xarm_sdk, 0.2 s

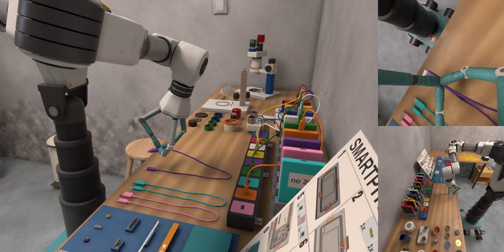R 339 -75 36, -35 1 -94, 94 -3 -35, 2, tips 0 -8 165, 5 1 168, -9 3 167. Base. Camera 611 -766 409, -23 90 -36, 97 25 -1
arm.set_servo_cartesian([339.3, -74.9, 35.8, -159.8, 0.1, 88.4])
arm.set_gripper_position(11)
arm.move_thumb(0.0, -8.4, 165.0)
arm.move_index(4.9, 1.0, 168.1)
arm.move_middle(-8.7, 2.6, 167.2)
base.move(0.0, 0.0, 0.0)

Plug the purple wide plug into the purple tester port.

arm.set_servo_cartesian([349.9, -73.5, 42.5, -161.8, 0.0, 87.9])
arm.set_gripper_position(0)
arm.move_thumb(0.0, -4.4, 163.0)
arm.move_index(-6.1, -3.0, 162.1)
arm.move_middle(1.3, -0.4, 162.2)
base.move(0.0, 0.1, 0.0)
